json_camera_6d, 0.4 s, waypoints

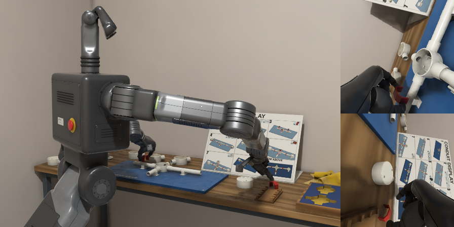R 379 245 1601, 60 71 36, -35 -17 92, 33, tips 15 14 124, 15 80 125, 6 44 74, -10 40 66, -21 39 59. L -118 203 1882, -22 78 59, -72 27 -64, 21, tips 13 -22 124, 14 -73 125, 6 -45 63, -10 -43 56, -22 -41 51. Base. Camera 540, -1 -99 -15
{"right": {"position": [0.379, 0.245, 1.601], "rotation": [-0.720, 0.678, -0.148, -0.351, -0.172, 0.920], "gripper": 0.033, "thumb": [0.015, 0.014, 0.124], "index": [0.015, 0.080, 0.125], "middle": [0.006, 0.044, 0.074], "ring": [-0.010, 0.040, 0.066], "little": [-0.021, 0.039, 0.059]}, "left": {"position": [-0.118, 0.203, 1.882], "rotation": [0.657, 0.566, -0.499, -0.720, 0.274, -0.638], "gripper": 0.021, "thumb": [0.013, -0.022, 0.124], "index": [0.014, -0.073, 0.125], "middle": [0.006, -0.045, 0.063], "ring": [-0.010, -0.043, 0.056], "little": [-0.022, -0.041, 0.051]}, "base": [0.000, 0.000, 0.000]}

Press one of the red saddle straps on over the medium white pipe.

{"right": {"position": [0.380, 0.245, 1.603], "rotation": [-0.720, 0.678, -0.148, -0.351, -0.171, 0.920], "gripper": 0.033, "thumb": [0.015, 0.014, 0.124], "index": [0.015, 0.080, 0.125], "middle": [0.006, 0.043, 0.074], "ring": [-0.010, 0.040, 0.065], "little": [-0.021, 0.039, 0.059]}, "left": {"position": [-0.119, 0.204, 1.884], "rotation": [0.657, 0.565, -0.500, -0.720, 0.273, -0.638], "gripper": 0.006, "thumb": [0.014, -0.042, 0.119], "index": [0.017, -0.053, 0.121], "middle": [0.006, -0.044, 0.063], "ring": [-0.011, -0.043, 0.056], "little": [-0.021, -0.041, 0.051]}, "base": [0.000, 0.000, 0.000]}
